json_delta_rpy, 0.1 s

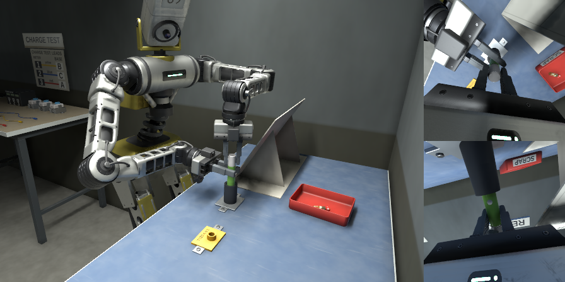R 414 -67 113, 99 13 -8, -13 99 -1, 23. L 407 -68 149, -1 1 -100, 83 56 0, 25. Base. Camera 830 -745 489, -56 76 -33, 80 60 2

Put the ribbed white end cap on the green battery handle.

{"right": {"grip": 0.00}, "left": {"rotation": {"roll": 0.0, "pitch": 0.0, "yaw": -0.6}, "grip": 0.35}}
